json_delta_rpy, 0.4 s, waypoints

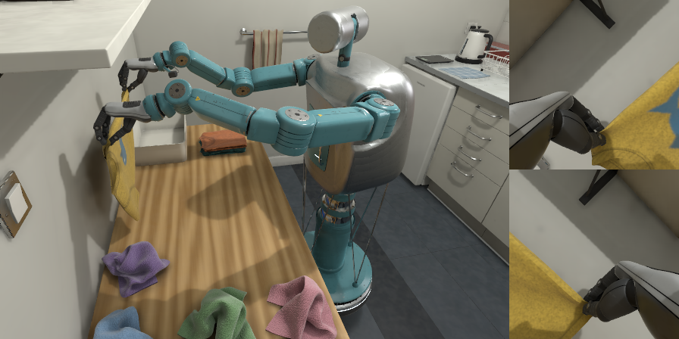R 798 -184 388, 58 0 -82, 82 -1 58, 0, tips 15 38 125, 22 51 126, 6 50 125. L 800 195 387, 57 0 -82, -82 0 -57, 0, tips 15 -37 125, 22 -52 126, 3 -51 126. Base. Camera 584 962 772, -18 -81 -56, -98 21 0

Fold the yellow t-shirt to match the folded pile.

{"right": {"position": {"x": -0.2, "y": -0.5, "z": -0.3}, "rotation": {"roll": 0.0, "pitch": -0.1, "yaw": 0.0}, "thumb": {"thumb_x": 6.2, "thumb_y": 42.3, "thumb_z": -23.7}, "index": {"index_x": -3.8, "index_y": -28.8, "index_z": -16.0}, "middle": {"middle_x": -1.3, "middle_y": -11.6, "middle_z": -6.8}}, "left": {"position": {"x": -0.2, "y": 0.2, "z": 0.0}, "rotation": {"roll": 0.0, "pitch": 0.0, "yaw": 0.1}, "thumb": {"thumb_x": 5.7, "thumb_y": -40.9, "thumb_z": -22.7}, "index": {"index_x": -4.0, "index_y": 28.6, "index_z": -16.1}, "middle": {"middle_x": 1.8, "middle_y": 13.2, "middle_z": -7.7}}, "base": {"forward": 0.0, "left": 0.1, "turn_left": 0.0}}
